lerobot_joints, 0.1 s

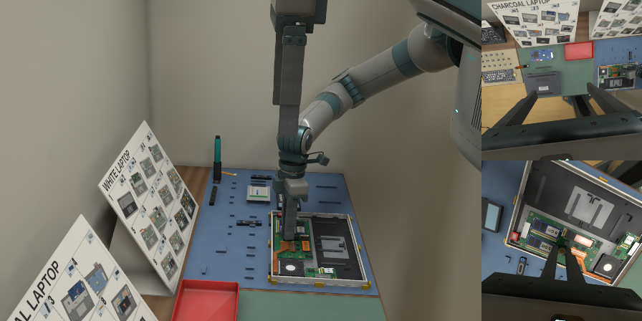R joints 33 55 -67 121 51 -84 50, 413 -292 33, 0 0 -100, -21 98 0, 19. L joints 117 43 -91 117 -64 96 -105, 486 193 513, 0 0 -100, 0 -100 0, 128. Torso joints 874. Base. Camera 550 908 736, -1 -92 -39, -100 -1 3
{"right_j1.pos": 33.1, "right_j2.pos": 54.8, "right_j3.pos": -66.6, "right_j4.pos": 121.3, "right_j5.pos": 50.8, "right_j6.pos": -84.1, "right_j7.pos": 49.6, "right_grip.pos": 15, "left_j1.pos": 117.5, "left_j2.pos": 43.1, "left_j3.pos": -91.2, "left_j4.pos": 117.0, "left_j5.pos": -64.1, "left_j6.pos": 96.3, "left_j7.pos": -104.7, "left_grip.pos": 100, "t1.pos": 874.3, "forward.pos": 0.0, "left.pos": 0.0, "turn_left.pos": 0.0}

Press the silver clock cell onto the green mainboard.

{"right_j1.pos": 33.0, "right_j2.pos": 54.7, "right_j3.pos": -66.7, "right_j4.pos": 121.0, "right_j5.pos": 50.6, "right_j6.pos": -83.9, "right_j7.pos": 49.5, "right_grip.pos": 26, "left_j1.pos": 117.5, "left_j2.pos": 43.1, "left_j3.pos": -91.2, "left_j4.pos": 117.0, "left_j5.pos": -64.1, "left_j6.pos": 96.3, "left_j7.pos": -104.7, "left_grip.pos": 100, "t1.pos": 874.3, "forward.pos": 0.0, "left.pos": 0.2, "turn_left.pos": 0.0}
